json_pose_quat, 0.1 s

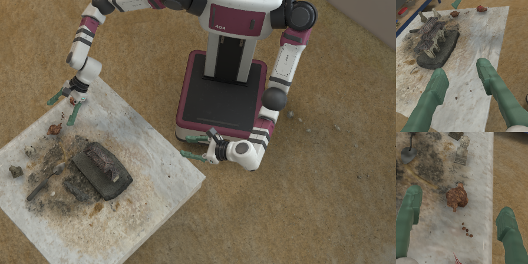R 423 -576 88, 64 -46 -61, -59 -81 0, 100. L 511 -88 190, -12 -89 -44, -99 14 -2, 40. Camera 1167 -10 1785, -41 -3 -91, -17 98 4
{"right": {"position": [0.423, -0.576, 0.088], "rotation": [0.137, 0.855, -0.276, 0.418], "gripper": 0.100}, "left": {"position": [0.511, -0.088, 0.190], "rotation": [0.397, 0.552, -0.643, 0.353], "gripper": 0.040}}

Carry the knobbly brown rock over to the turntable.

{"left": {"position": [0.511, -0.088, 0.170], "rotation": [0.396, 0.552, -0.643, 0.353]}}
